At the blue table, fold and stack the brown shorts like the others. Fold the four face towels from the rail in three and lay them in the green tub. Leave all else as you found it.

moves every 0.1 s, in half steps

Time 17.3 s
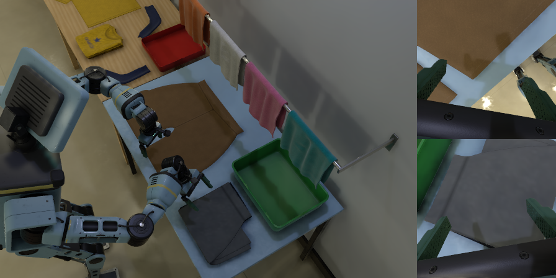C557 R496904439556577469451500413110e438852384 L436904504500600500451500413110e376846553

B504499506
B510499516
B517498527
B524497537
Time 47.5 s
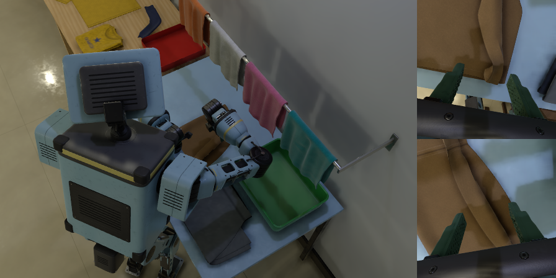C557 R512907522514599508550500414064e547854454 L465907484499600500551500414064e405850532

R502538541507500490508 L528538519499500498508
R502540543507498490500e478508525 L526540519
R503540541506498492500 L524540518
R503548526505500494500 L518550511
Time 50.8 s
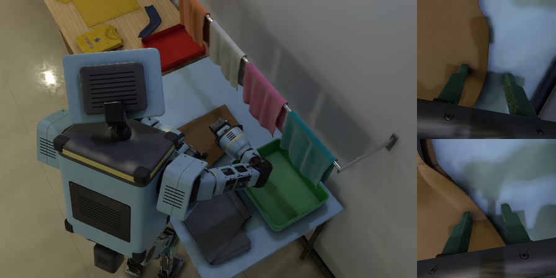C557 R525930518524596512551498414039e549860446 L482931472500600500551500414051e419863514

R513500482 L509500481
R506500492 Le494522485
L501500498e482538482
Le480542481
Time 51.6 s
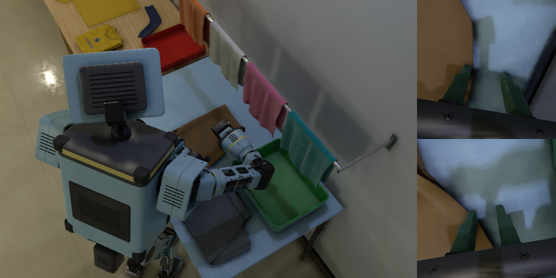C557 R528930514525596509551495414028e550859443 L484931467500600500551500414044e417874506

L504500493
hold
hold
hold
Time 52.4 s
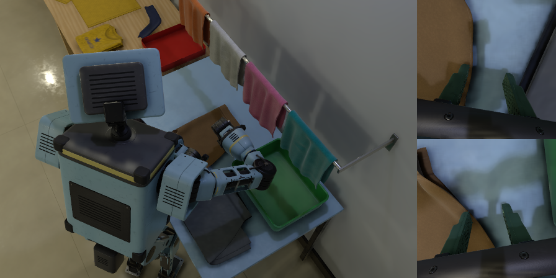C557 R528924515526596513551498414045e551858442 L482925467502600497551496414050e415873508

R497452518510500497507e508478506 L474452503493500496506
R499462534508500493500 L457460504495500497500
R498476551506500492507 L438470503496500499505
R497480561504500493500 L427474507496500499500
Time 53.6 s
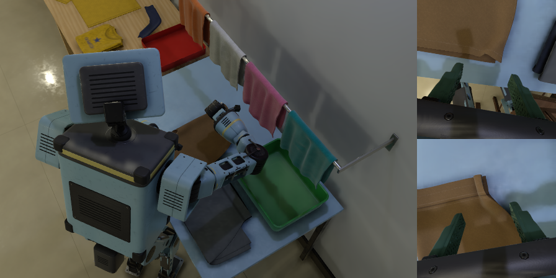C557 R527913536536591522551500414066e545854457 L455911469505599491551490415066e395875522

hold
R492498486494488502500 L498500528502514499500
R481496472488474503500e515486487 L496498557504528499500
R478494469486470502500 L493496569504532501500
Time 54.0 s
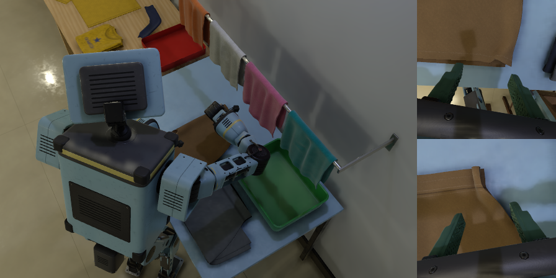C557 R525912532533592521561496421066e546853456 L455911477504600492539491408066e393872526

R478494469486470502503 L492496567504532501503
R479494471487470504500 L494498566504532501500
R481494470487470504500 L496498566504532501500
R480494468487470504500 L497496568504530501500
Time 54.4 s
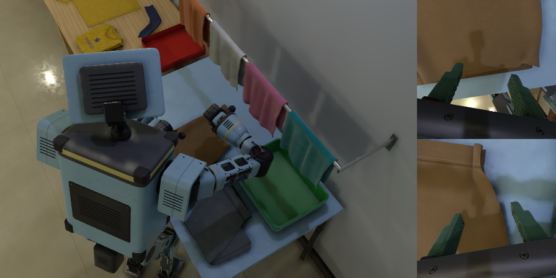C557 R520911526526595518578491438069e549851453 L453910491501600495515495401066e387865533

R480496466487470504500 L494496566504530501500
R478496469486470502500 L494496566506532500500
R478494469486470502500 L494498566506532500500
R480494468485470504500 L495498568504532501500
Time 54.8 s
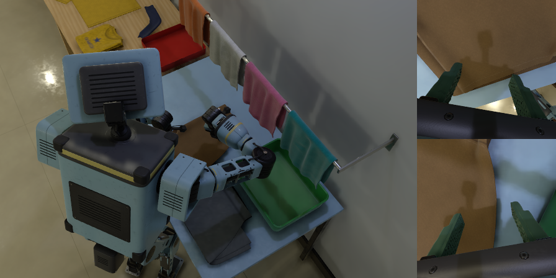C557 R516909518520597514590487459069e551849450 L452909506500600498491498400069e382859537

R480494468487470504500 L496498566504532499500
R478500475488470503500e507488496 L508500556504530499500
R477506480491470505500 L520506546502530499500
R478508481493470506500 L526508540500532500500
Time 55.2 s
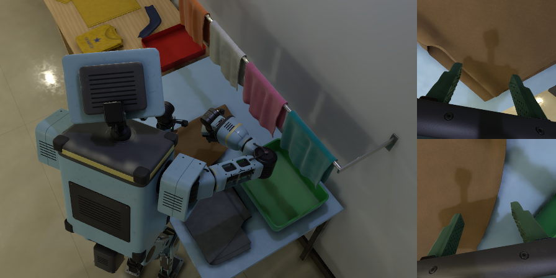C557 R511910513515598510598487482069e552847449 L454910518500600500468499405069e380854540

R480508481493470506500 L526508540502532499500
R478508481493470504500 L526508540502530499500
R478510481493470504500 L524508541500530500500
R478508481493470506500 L525508543499530498500e517484501
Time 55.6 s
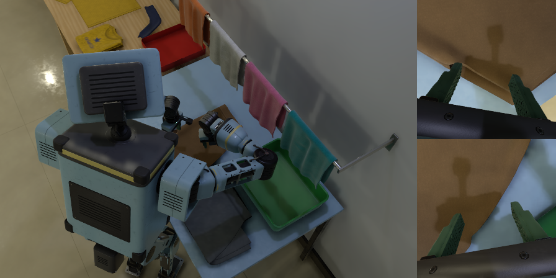C557 R506912509509599508599491506069e553848448 L460912527499600499446499416069e384852540

R478508481493470506500 L526508540501530498500
R477508480495468504500 L526508540502532499500
R477508480495468504500 L524510541502532499500
R480508481493470506500 L525508543502530499500
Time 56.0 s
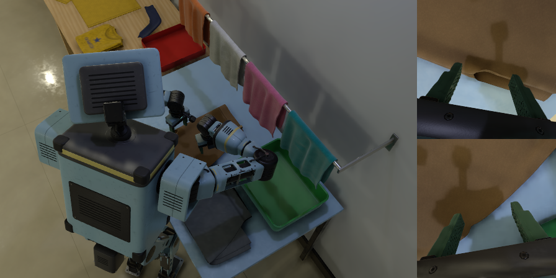C557 R502913505505600505596494527069e553848447 L465913535500600500429500429069e388850540

R480508481493470506500 L524508541500530500500
R480508481493470504500 L526508540500532500500
R480514483493472504500 L524514539501530498500
R486542489497482503500e493512504 L515542523501518498500
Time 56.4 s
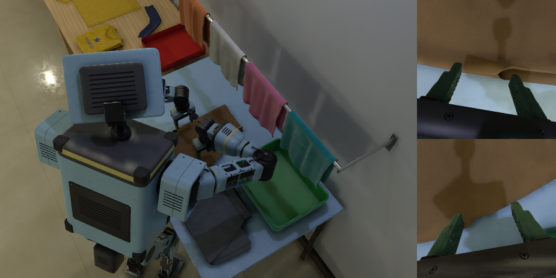C557 R497917501500600500587500550069e552849448 L470917545500600500414500449069e394849538

R494568495e490524503 L504568507
R499550498 L500552500
R502516499500500500500 L500518500
hold
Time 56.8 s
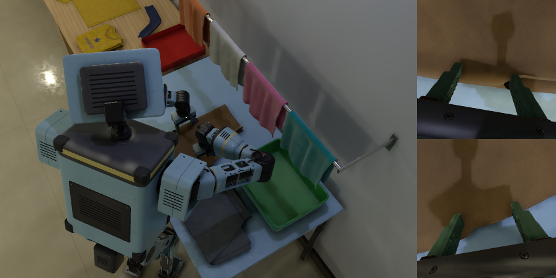C557 R497925500500600500586500551069e551853448 L471925545500600500414500449069e396854535

hold
R498510501 L499510498
R497518505 L501518496
R497522505 L503522495
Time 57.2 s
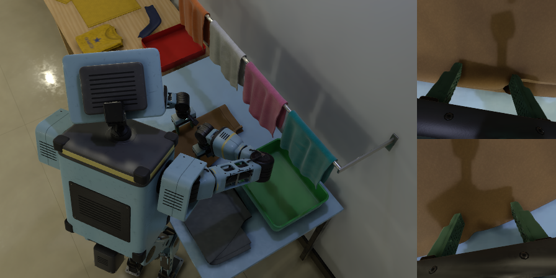C557 R496928501500600500586500551069e550854448 L471928544500600500414500449069e396855535

R497520505 L505520496
R497518503 L503516495
R499514502 L499512498
R501510502 L500512500
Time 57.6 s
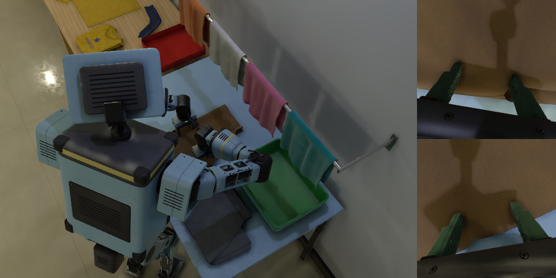C557 R496931502500600500586500551069e549856449 L471931544500600500414500449069e397857533

R500510500 L500512500
hold
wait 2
R500504500
R500506500500500500492 L500508500500500500491
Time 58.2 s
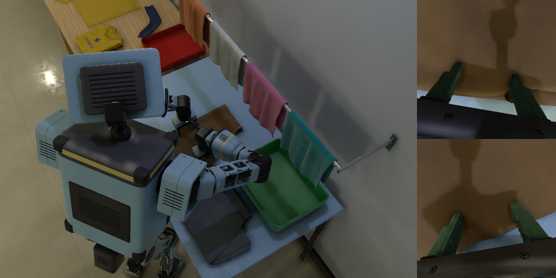C557 R496932501500600500586500551069e549856449 L471931543500600500414500449069e397857533

R500506500
hold
hold
R500506500498500501490 L499508498500500500492
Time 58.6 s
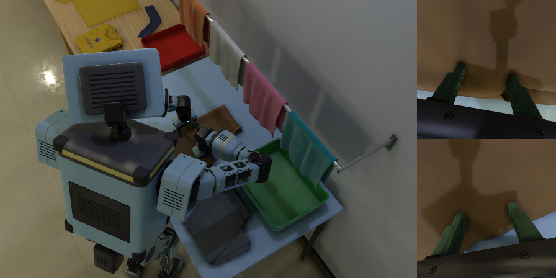C557 R496932501500600500586500551054e549856449 L472931543500600500414500449054e398857533

R500506500498500501490
R502506499500500500503
hold
hold
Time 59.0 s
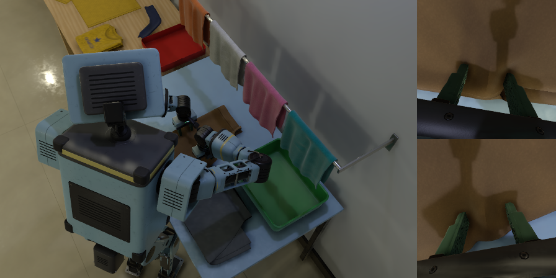C557 R496932501500600501586500551054e549856449 L472931543500600500414500449053e398857533

R502506499500502500490 L498508501500500500492
R502506499500502500490
R502506499498500501490
hold
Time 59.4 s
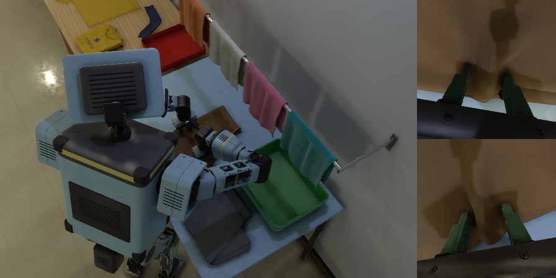C557 R496932501500600500586500551045e549856449 L471931543500600500414500449045e397857533

R500506500500500500492 L500508500498500501490
L500508500498500501490
R502506499 L498508501500500500503
hold
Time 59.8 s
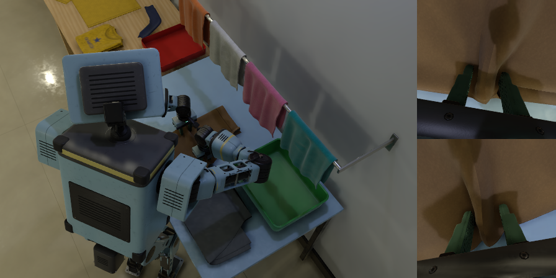C557 R496932502500600501586500551037e549857449 L472931543500600500414500449038e398857533

R502506499498500499491 L498508501501500502490
L498508501501500502490
R500506500500500500500 L498508501500500500490
hold
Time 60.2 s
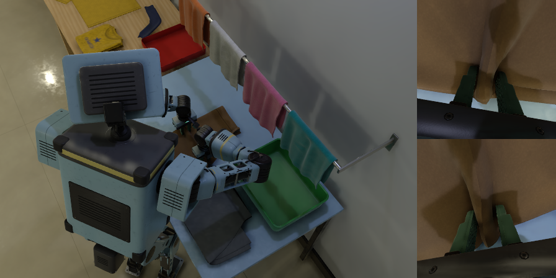C557 R496932502500600501586500551029e549857449 L472931543500600500414500449028e398857533

R502506499500500500492 L500508500500500500493
hold
hold
hold
R502506499498500501490 L498508501498500501490
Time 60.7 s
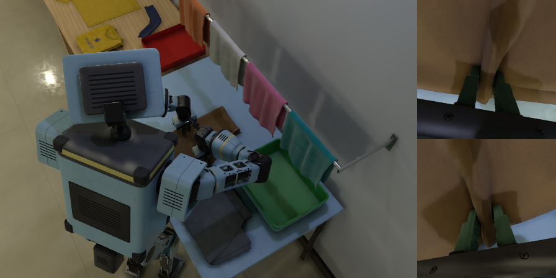C557 R496932502500600501586500551015e549857449 L472931543500600500414500449015e398857533

R502506499498500501490 L498508501498500501490
R502506499500500500493
R502506499500500500493
L500508500500500500493
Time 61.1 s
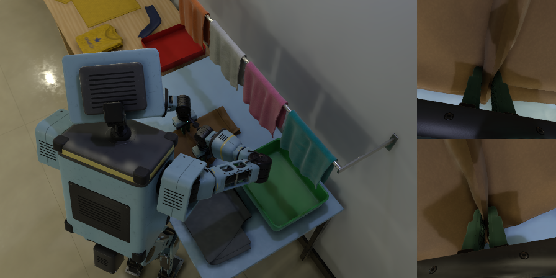C557 R496932502499600501586500551008e549857449 L471931543500600500414500449014e398857533

hold
hold
R502506499499500498496
hold
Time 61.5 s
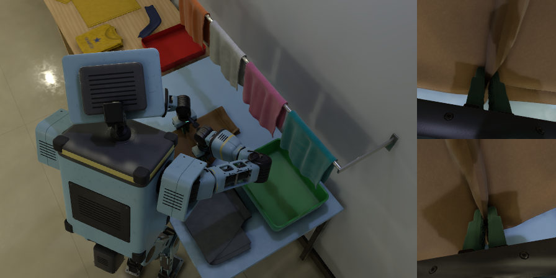C557 R496932502500600501586500551007e549857449 L472931543500600500414500449008e398857533

hold
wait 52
R504486499 L498488501
R504464499 L500466500e495476512
R502452499 L501454502
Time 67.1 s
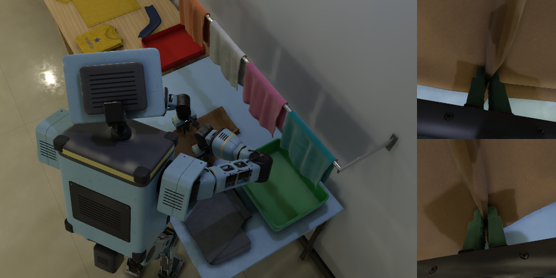C557 R496928502500600500586500551007e550855449 L472928543500600500414500449007e397855534

R500452500 L498452501
R500452500 L498454501
R500452500 L501452502
R500452500 L500454500
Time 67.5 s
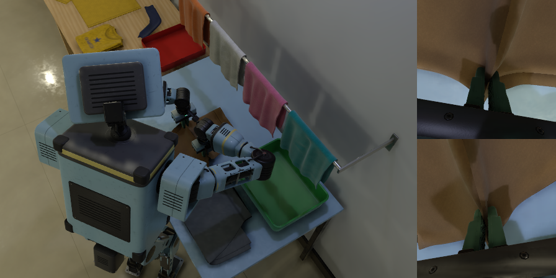C557 R496917502500600501586499551007e551850449 L472917543501600500414500449007e395850537

R499456498 L500458500
R501472498 L500474500
Re503490503 L500492500
hold
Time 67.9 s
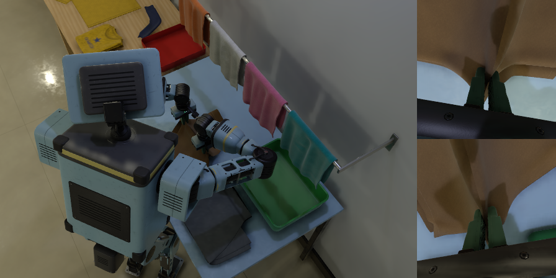C557 R496911501500600500586500551007e552847449 L471911543500600500414500449007e395847538

hold
R500500500
hold
hold
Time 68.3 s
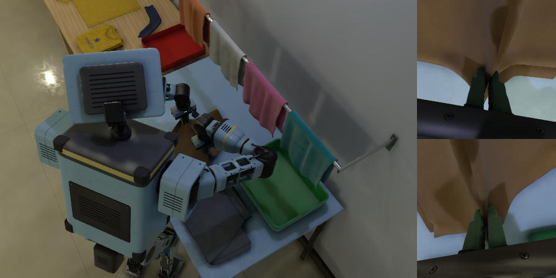C557 R496911502500600500586500551007e553847450 L472911543500600500414500449007e395847538

R500482500 L500482500502500499500
R500454500501502498500 L500454500503500497500
R500438500503502495500 L499438502503500495500e487464514
R500436500504500493500 L498436501503500495500
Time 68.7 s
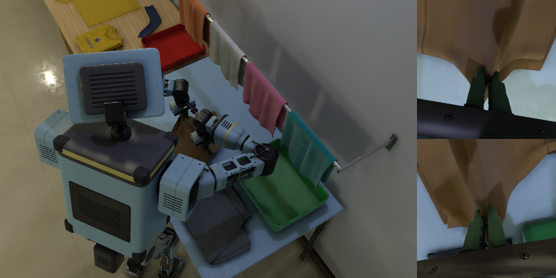C557 R496901502503600502586497550007e553843450 L471901543503600502414504449007e393843540

R500438500502500493500 L500438500503500495500
R500438500502500493500 L500438500503500495500
R500436500503500495500 L501436502503500495500
R500436500503500495500 L501436502503500495500
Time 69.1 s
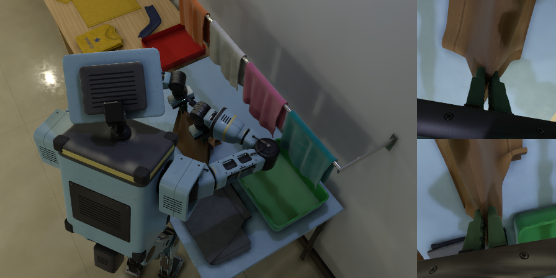C557 R496887502507600505586492550007e554837452 L472887544507600504414508450007e391836542

R499436498502500493500e500462513 L500436500503500495500
R500436500502500493500e500460513 L500436500503500495500
R500436500503500495500e497462511 L501436502503500495500
R500436500503500495500 L501436502504500493500
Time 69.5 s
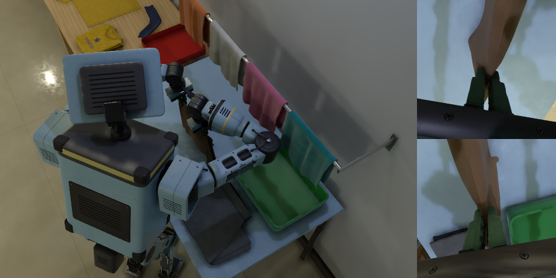C557 R496873502511599507586487550007e554829454 L472873544512599507415513450007e389830544

R500436500502500493500e496450509 L500436500
R500438500502500493500e496442507 L500436500503500495500
R500456500e497458503 L500454500
R501482498
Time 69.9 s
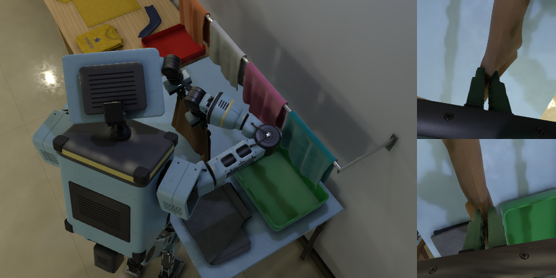C557 R496862501515599509585483550007e553819456 L471862543515599508415517450007e388824544

L501498502
hold
R500500500
B499500498
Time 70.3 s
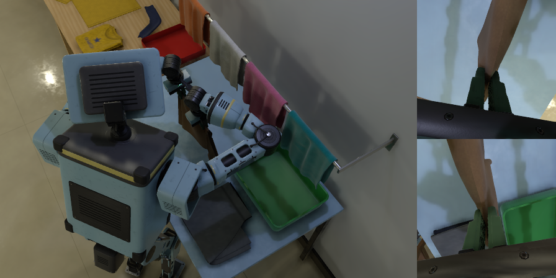C557 R496862501514599509585483550007e553818456 L472862543515599508415517450007e388824544

B494499488
B487498473
L500498494502500499500 B482497463
B483496466
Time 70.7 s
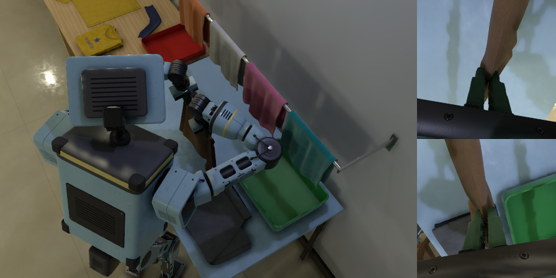C557 R500862489515599507589483543007e553818442 L480862533516599507411517457007e395824541

L499498498 B490497480
hold
R501502510499500498500 B500501499
B499500498
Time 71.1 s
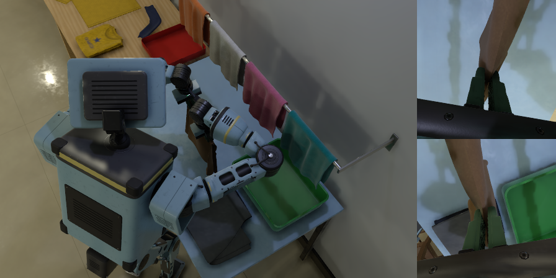C557 R502862486516598507590483541007e553818434 L482862530516599507410517459007e399823539

B498499495
B496499493
B495499491
B495499490
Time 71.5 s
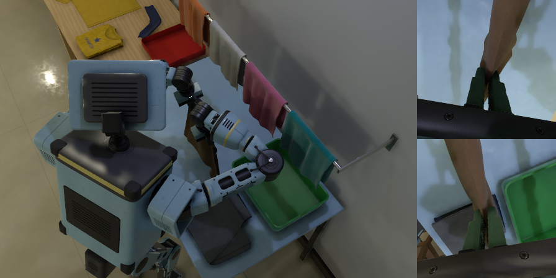C557 R503862482516598507591482538007e553818430 L484862526516599507409517462007e401823538

B495499489
B494499488
B493499486
B493498485
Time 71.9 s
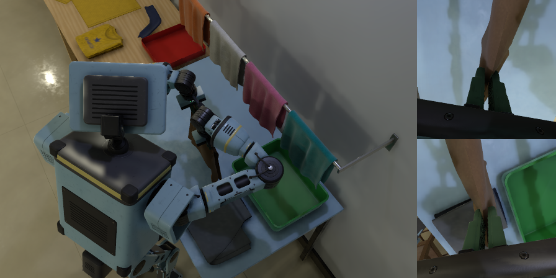C557 R504862476516598506592482535007e552818422 L487862521516599506408517465007e404823536

B493498485
B492498484
B492498483
B491499483
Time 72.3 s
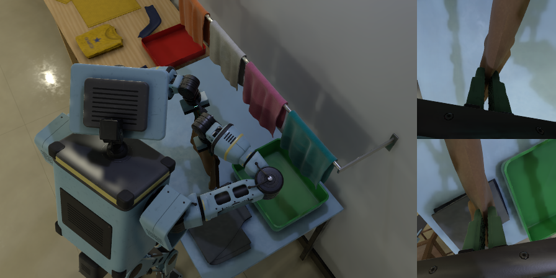C557 R506862468517598505594482530007e551818412 L491862514516599505406517470007e409824533

B491499483
B492498483
B492498483
B492498483
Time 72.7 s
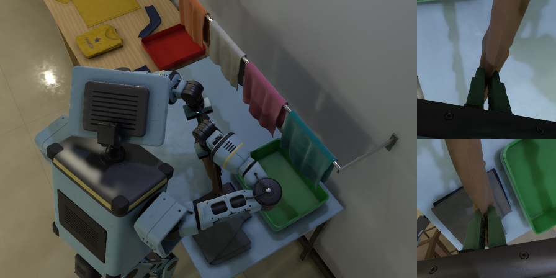C557 R507862459517598505595482525007e549818401 L495862506517599504405517475007e413823530

B492498484
B492498484
B492499485
B493499486
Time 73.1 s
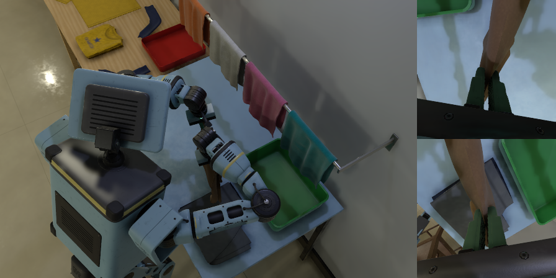C557 R507862452517598504596482521007e547818391 L497862499517599504404517480007e418823527

B494499487
B494499488
B495499489
B496499491
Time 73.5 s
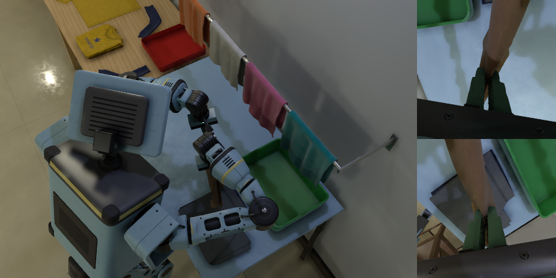C557 R507862446517598503597482517007e545818384 L499862494517598503403517483007e421823524

B496499493
R500500500 B497499494
B498499495
hold
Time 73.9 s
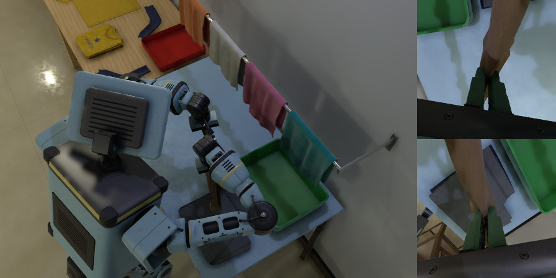C557 R508862443517598503597482516007e543818380 L500862491517598503403517485007e422823523

B499500499
hold
B499500499
B499500498
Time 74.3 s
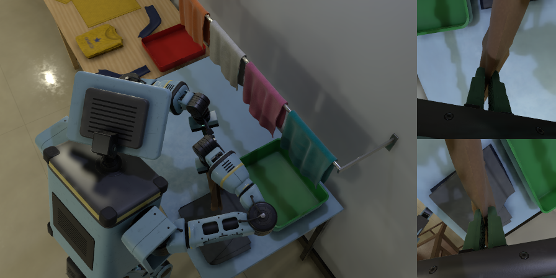C557 R507862443517598503597482515007e543818380 L500862491517598503403517485007e422823522

hold
B499499498
B499499497
B498500496
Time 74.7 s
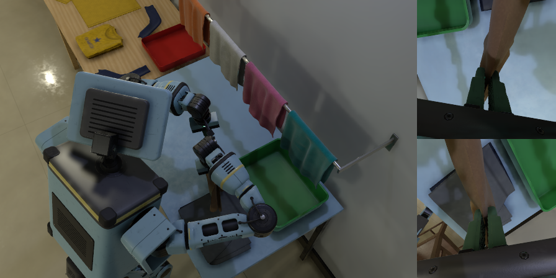C557 R508862442517598503597482515007e543818378 L501862490517599502403517486007e423824522

B498500495
B497499495
B497499495
B497500494
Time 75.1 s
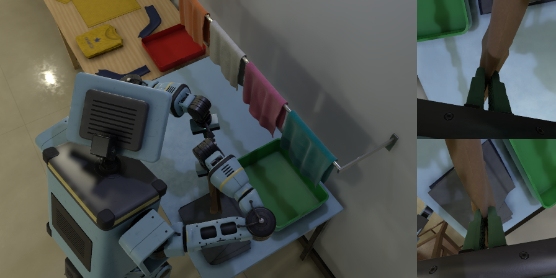C557 R507862439517598502598482513007e542818375 L501862487517599502402517487007e424824521

B497500494
B497499494
B497499493
B497499492
